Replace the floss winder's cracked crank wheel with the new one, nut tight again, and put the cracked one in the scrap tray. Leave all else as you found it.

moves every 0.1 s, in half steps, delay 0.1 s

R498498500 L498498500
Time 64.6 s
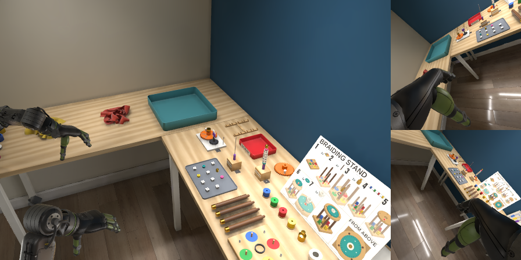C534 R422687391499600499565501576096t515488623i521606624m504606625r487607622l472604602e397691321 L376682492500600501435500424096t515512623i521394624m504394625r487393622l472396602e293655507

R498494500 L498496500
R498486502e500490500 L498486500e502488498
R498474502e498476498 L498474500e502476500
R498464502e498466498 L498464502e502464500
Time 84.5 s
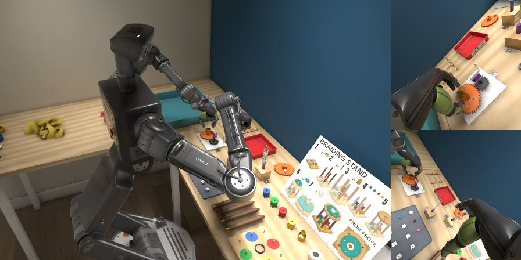C534 R536671503500600500561500580096t515488623i523606624m506606625r490540566l479539560e529654414 L513719591499600500401499484031t515475624i524429625m506429625r490460566l479461559e435637631

L502524500t501488497i499506499m500506498r500500497l500500498e502532502
L502516500t500502500i500500501m500500501r500500501l500500501
L502510500i500498500m500498501r500500501l500500501
L502504498t499508501
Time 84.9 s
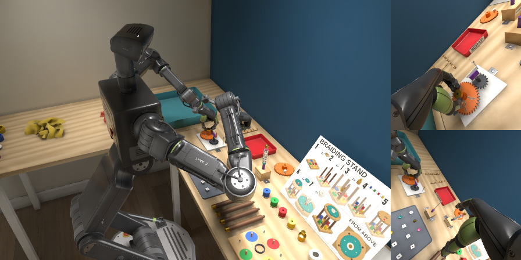C534 R535671503500600500561500580096t515488623i523606624m506606625r490540566l479539560e529654414 L514724591499600500401499484029t515474624i523431625m506431625r490460566l479461560e436641631

Lt500504501
Lt500501500
hold
Lt500499500
hold
L498496500
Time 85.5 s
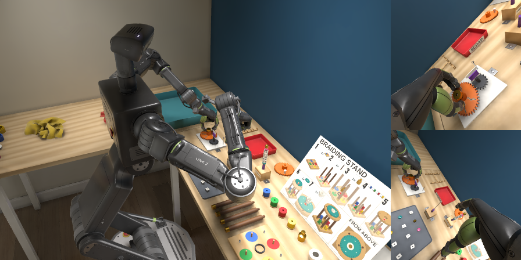C534 R535671503500600500561500580096t515488623i523606624m506606625r490540566l479539560e529654414 L514724591500600500401500484033t515477624i523430625m506430625r490460566l479461560e436641631

L496496500
hold
L498498500
hold
Lt500496500i500503501m500505500
Lt500488500i500510501m500511500
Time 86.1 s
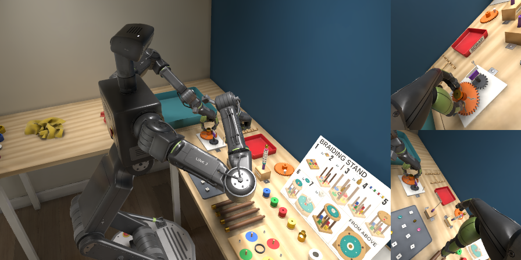C534 R535671503500600500561500580096t515488623i523606624m506606625r490540566l479539560e529654414 L513724591499600500401500484032t515477624i523430625m506430625r490460566l479461560e436641631

Li500511500
Lt500493499i500504499m500504499l500500499
Lt502483494i499505497m500506496r500500497l500499498
Lt503473488i498511495m499511493l501500497
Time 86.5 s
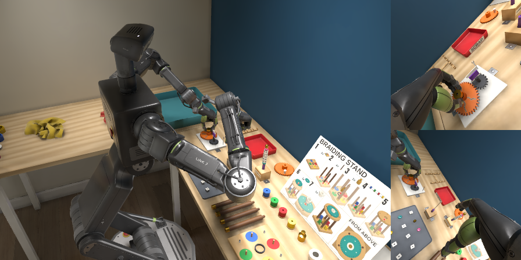C534 R535671503500600500561500580096t515488623i523606624m506606625r490540566l479539560e529654414 L513724591499600500401499484018t515470625i524437626m506437626r490460566l479461559e436641631

L500496500500496500500t503472488i498512495m499513494r500500497l501499497
L500496498500478500500t504471488i498514495m499514494r500500497
L500496498500456498500r500500497l501500498
L500496500500446498500r500500497l500500498
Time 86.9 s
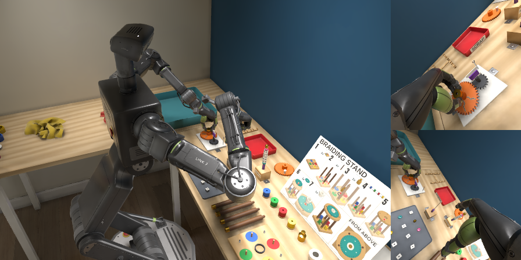C534 R535671503500600500561500580096t515488623i523606624m506606625r490540566l479539560e529654414 L513724591499600500403499474015t513468624i524438625m505438624r490460562l479460556e438643630

L502496500500444500500r500500497l500500498
L502496500502442500500
L500496500502442500500t512471488i498511496r500499498l500499498
L500496502500442500500
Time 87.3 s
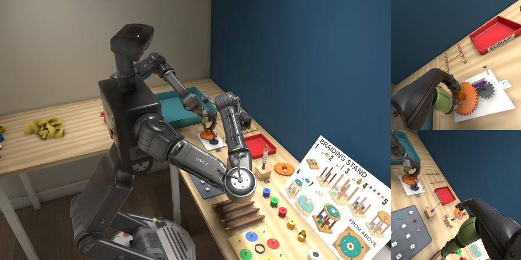C534 R535671502500600500561500580096t515488623i523606624m506606625r490540566l479539560e529654414 L514724591500600500422500437014t508468623i524440624m505438625r490460559l479460553e446647627

L500496504500442502500e547508477
L500496504502436502500t513471488r499499499l500499499
L500496502502432500500
L502496502502454500500
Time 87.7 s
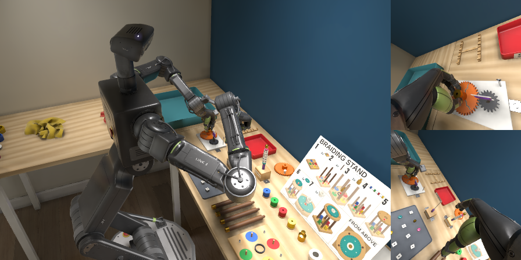C534 R535671503500600500561500580096t515488623i523606624m506606625r490540566l479539560e529654414 L513724591499600500458499409015t516469624i524438625m505441624r490459557l478459552e456651622

L502496502500482500500t503470487i497514495m501510495r500499499
hold
hold
L500496502500454500500t501473489i498513496m500509496r500499499
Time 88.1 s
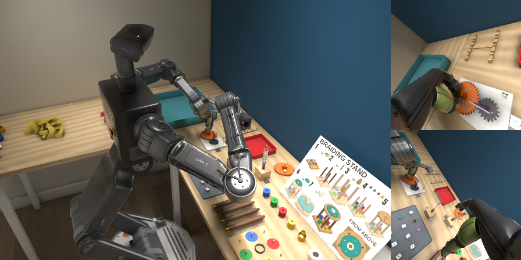C534 R535671503500600500561500580096t515488623i523606624m506606625r490540566l479539560e529654414 L513724591499600499471499404015t518469624i523437625m506441624r490458556l478458551e457651621

L498496502500408500500t500476491i498512496m500507497e554506459
L498496502502390502500t500478492i498511496m500506497e569476450
L498498502502388502500t500480493i498510497m500506497e565456451
L496496502502388502500t500481493i499509497m500506497e553452455
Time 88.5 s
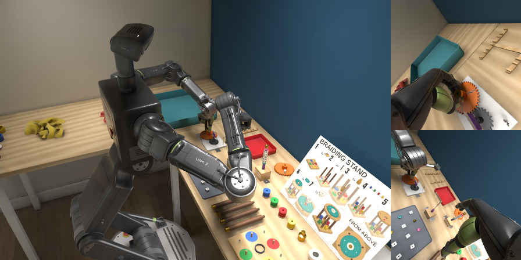C534 R536672502500600500561500579096t515488623i523606624m506606625r490540566l479539560e529655414 L513724591500600499533500406016t516469624i523437625m506440625r490457556l478458551e469648612

L496496504502386502500t501482494e534474466
L496496504500386500500m500506497
L496496504500388500500t501483494i498508497
L494496504500386500500
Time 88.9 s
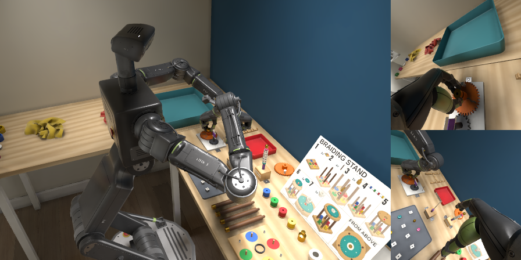C534 R536672502500600500561500580096t515488623i523606624m506606625r490540566l479539560e529654414 L513724591500600500592500461016t515469624i524437625m505439625r490457556l478458551e474648607

L494496502500388502500
L494496502500388502500t503483495i499506498m501505498
L496496502500386500500e460510536
L494496502500386500500m500505498
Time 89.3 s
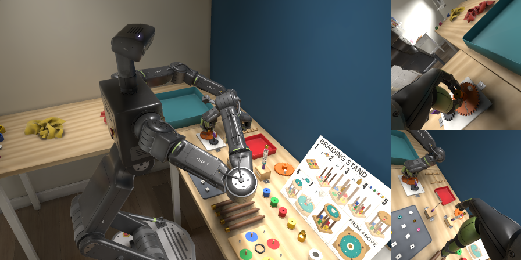C534 R536671502500600500561500580096t515488623i523606624m506606625r490540566l479539560e529654413 L513724591499600500591501541016t514470624i523438624m506439625r490457556l478458551e468652612

L494496502500386500500
L496496502500388500500
L496496502500394500500
L496496502498432498500
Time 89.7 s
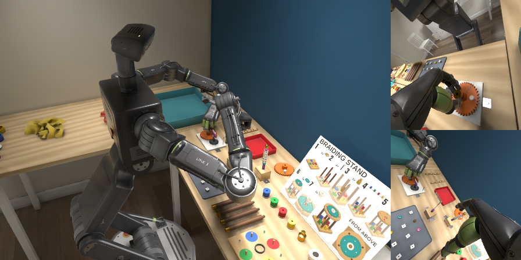C534 R536671503500600500561500580096t515488623i523606624m506606625r490540566l479539560e529654413 L513724591499600501532500595016t513470624i523438625m506439625r490457556l478458551e453652623

L496496500498474498500
L496496500
Lt506483495m500507497
Lt504487497i499505499m500506498
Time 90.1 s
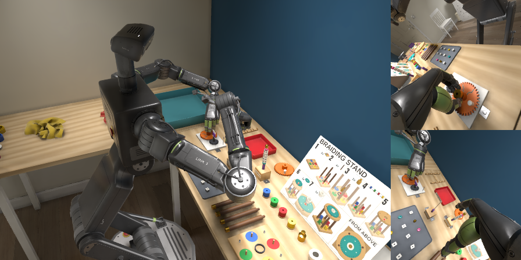C534 R536671503500600500561500580096t515488623i523606624m506606625r490540566l479539560e529654413 L513724591499600500512500599016t513469624i523437625m506438625r490457556l478458551e450652624

L496494498t501496499i500502500m500502499
L496492498t499501500i500499500m500499500
L496492498500510498500t499503500i500497500m500496500
L496492498500526498500i500496500m500496500
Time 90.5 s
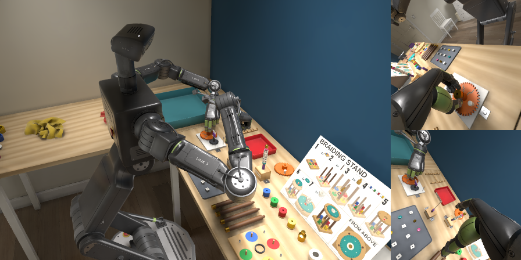C534 R535671503500600500561500580096t515488623i523606624m506606625r490540566l479539560e529654413 L513723591499600500512501599020t513472624i523437625m506437625r490457556l478458551e450652624

L498498500500562498500i500499500
L500500500500596500500
L500498498500614500500
L500496498500618500500
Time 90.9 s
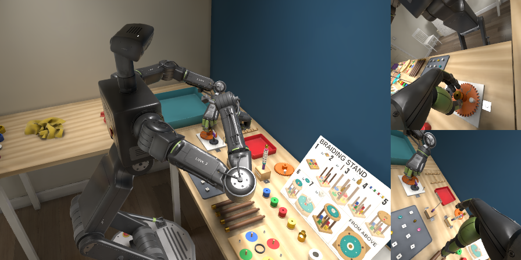C534 R535671503500600500561500580096t515488623i523606624m506606625r490540566l479539560e529654414 L513723591500600500560500580024t513473624i523435625m506434625r490457556l478458551e463652616

L498496500500618500500t500500499
L498496500498618498500e542480462
L498498502498620498500m500499500r500501501l500500501e538462468
L496500502500618500500
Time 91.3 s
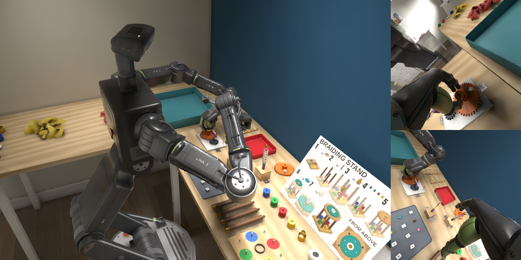C534 R536671502500600500561500580096t515488623i523606624m506606625r490540566l479539560e529654414 L513722591500600499600500505024t513474624i523435625m506434625r490457556l478458551e473648608

L498498502500616500500t501501501i500498500m500499500r500501504l501502503
L498498500500616500500t502501501r500501503l500501503
L498498502500616498500r500503504l501503503
L498498502498616498500r500501505l501502503
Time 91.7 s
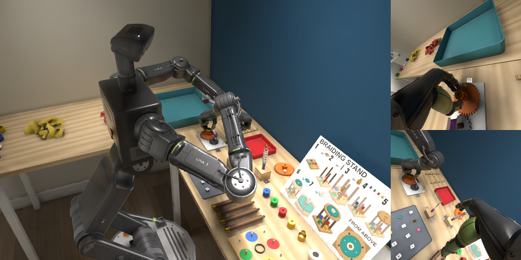C534 R536671502500600500561500580096t515488623i523606624m506606625r490540566l479539560e529654414 L513722591500600500568500426027t514475624i523433625m506433625r490459560l478460554e473641608

L498498500498616500500i500499500l501501503
L498498500500616500500r500499503
L498498500500616498500r500500502l500500502
L498498500498616498500r500500502e433484550
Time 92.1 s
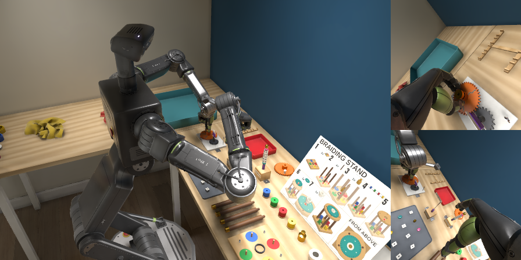C534 R536671502500600500561500580096t515488623i523606624m506606625r490540566l479539560e529654414 L513722591499600500488500401027t515475624i523432625m506433625r490460564l479461558e465634615

L498500500498616500500l500500501e408508565
L498502502498616498500l500499501e392522566
L500502504498616498500
L500502504498608498500
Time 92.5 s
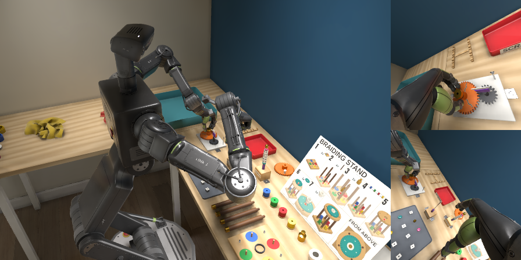C534 R535671503500600500561500580096t515488623i523606624m506606625r490540566l479539560e529654413 L513723591499600500416499445027t515475624i523432625m506433625r490460566l478461559e445635627

L500500502498568496500
L500498502498524496500
L502498502500504498500
hold
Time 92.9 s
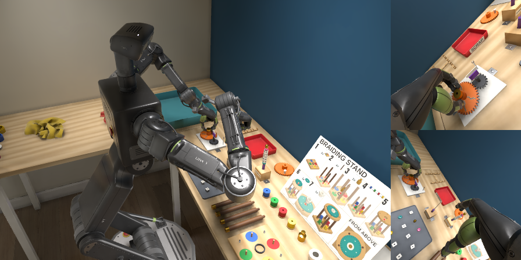C534 R535671503500600500561500580096t515488623i523606624m506606625r490540566l479539560e529654413 L513723591500600500401500484027t515475624i523432625m506433625r490460566l478461560e440633629

hold
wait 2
Lt500494500i500503501m500505500
hold
Lt500495500i500504500m500505500
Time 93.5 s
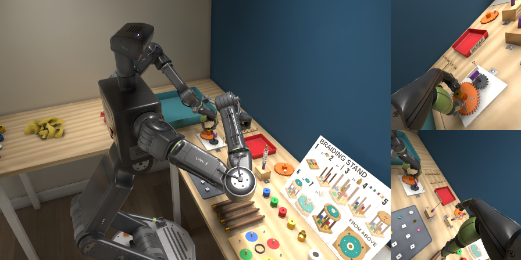C534 R535671503500600500561500580096t515488623i523606624m506606625r490540566l479539560e529654413 L513723591500600500401500484023t515472625i524434626m506435625r490460566l478461560e440633629

Lt500498499i500502499m500500499
Lt501492498i500504499m500503499r500500499l501500499
Lt502485495i499506498m500506497r500500497l501500497
Lt502483495i499507498m500508497
Lt501489497i499504499m500504498r500500497l501500497
